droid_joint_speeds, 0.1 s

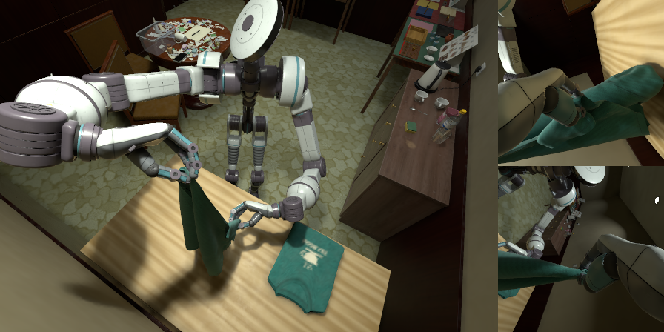R joints 135 36 -86 56 -19 95 63, 747 -136 1586, 35 68 -65, -83 55 13, 0, tips 19 53 150, 27 70 154, 6 67 153. L joints 44 24 -23 108 95 -65 -126, 672 -34 1066, 65 -70 -28, 72 69 -5, 0, tips 22 -55 150, 34 -71 154, 5 -69 152. Torso joints 517. Base. Camera 1006 -14 2012, -56 2 -83, -3 100 5

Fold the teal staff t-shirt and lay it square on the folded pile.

[-0.06, 0.07, -0.13, 0.10, -0.12, -0.34, 0.06, 1.00, 0.000, 0.000, 0.000, 0.000, 0.000, 0.000, 0.000, 0.000, 0.000, 0.01, 0.16, -0.02, 0.15, -0.06, -0.07, 0.59, 1.00, 0.000, 0.000, 0.000, 0.000, 0.000, 0.000, 0.000, 0.000, 0.000, 0.024, 0.000, 0.000, 0.00]
